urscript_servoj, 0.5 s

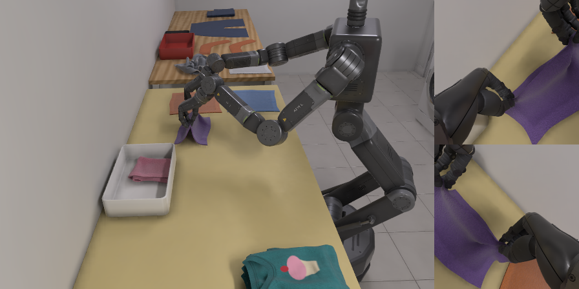R joints 68 3 -63 50 46 -53 12, 661 35 89, 6 2 -100, 86 51 6, 0, tips 16 36 125, 22 51 126, 1 50 127, -13 47 121, -28 49 109. L joints 40 17 -22 87 12 -79 23, 608 207 91, 6 2 -100, -100 -6 -6, 0, tips 17 -39 125, 23 -52 126, 8 -50 126, -13 -47 122, -28 -49 110. Torso joints 303. Base. Camera 32 1433 823, 29 -80 -53, -94 -33 -3
servoj([1.1831, 0.0446, -1.0915, 0.8680, 0.8062, -0.9189, 0.2061]) # right
rq_move(255) # right
set_thumb([0.016, 0.036, 0.125]) # right
set_index([0.022, 0.051, 0.126]) # right
set_middle([0.001, 0.050, 0.127]) # right
set_ring([-0.013, 0.047, 0.121]) # right
set_little([-0.028, 0.049, 0.109]) # right
servoj([0.6907, 0.2927, -0.3920, 1.5208, 0.2025, -1.3849, 0.4085]) # left
rq_move(255) # left
set_thumb([0.017, -0.039, 0.125]) # left
set_index([0.023, -0.052, 0.126]) # left
set_middle([0.008, -0.050, 0.126]) # left
set_ring([-0.013, -0.047, 0.122]) # left
set_little([-0.028, -0.049, 0.110]) # left
set_torso([0.303])
set_base([0.000, 0.000, 0.0000])

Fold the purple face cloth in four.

servoj([1.1674, 0.1425, -1.0732, 1.1334, 0.6562, -0.8924, 0.3386]) # right
set_thumb([0.020, 0.075, 0.105]) # right
set_index([0.018, 0.027, 0.114]) # right
set_middle([0.005, 0.037, 0.120]) # right
set_little([-0.028, 0.050, 0.109]) # right
servoj([0.6738, 0.3185, -0.4035, 1.7019, 0.0880, -1.3917, 0.4553]) # left
set_thumb([0.021, -0.078, 0.103]) # left
set_index([0.018, -0.027, 0.114]) # left
set_middle([0.005, -0.039, 0.120]) # left
set_little([-0.028, -0.050, 0.110]) # left
set_base([0.000, 0.000, -0.0003])
